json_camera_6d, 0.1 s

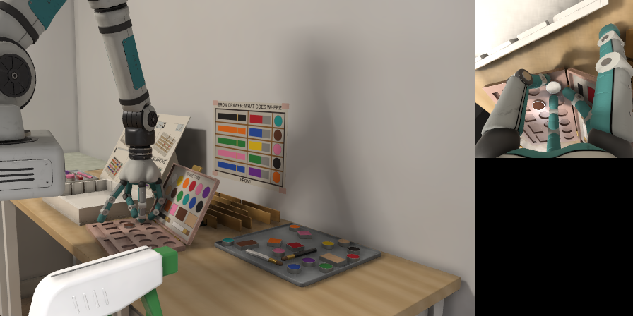R -252 148 1132, -2 99 15, 79 11 -60, 31, tips 0 -23 147, 99 -33 140, 15 19 146, -14 19 146, -99 -32 140. Base. Camera 347, 2 -99 -15
{"arm": {"position": [-0.252, 0.148, 1.132], "rotation": [0.606, -0.106, 0.788, 0.795, 0.107, -0.597], "gripper": 0.031, "thumb": [0.000, -0.023, 0.147], "index": [0.099, -0.033, 0.140], "middle": [0.015, 0.019, 0.146], "ring": [-0.014, 0.019, 0.146], "little": [-0.099, -0.032, 0.140]}, "base": [0.000, 0.000, 0.000]}

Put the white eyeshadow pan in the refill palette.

{"arm": {"position": [-0.252, 0.147, 1.132], "rotation": [0.606, -0.106, 0.788, 0.795, 0.107, -0.597], "gripper": 0.034, "thumb": [0.000, -0.024, 0.147], "index": [0.104, -0.034, 0.136], "middle": [0.016, 0.020, 0.146], "ring": [-0.015, 0.020, 0.146], "little": [-0.104, -0.034, 0.137]}, "base": [0.000, 0.000, 0.000]}
